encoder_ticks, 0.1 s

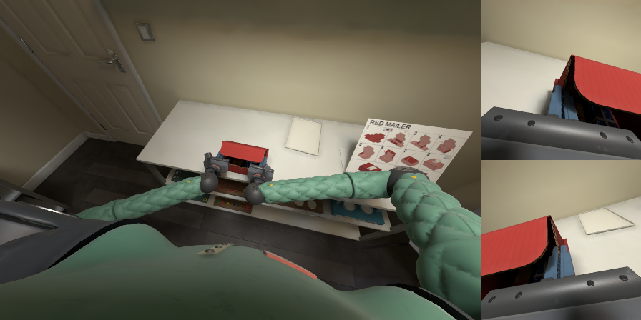R joints 57 28 -109 121 -29 -104 106, 604 3 118, 98 -6 -19, -7 -100 -3, 2. L joints 2 48 -46 128 -43 -57 82, 612 214 118, 98 -2 -19, -2 -100 2, 2. Torso joints 771. Base. Head 12 54. Camera 131 18 760, 57 12 -81, 21 -98 0
2698,2365,805,3429,1713,865,3253,2,2074,2591,1529,3509,1556,1405,2983,2,771,0,0,2048,2189,2664

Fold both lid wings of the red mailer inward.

2698,2364,805,3429,1710,864,3254,0,2073,2591,1530,3509,1557,1406,2985,12,771,0,0,2048,2190,2663
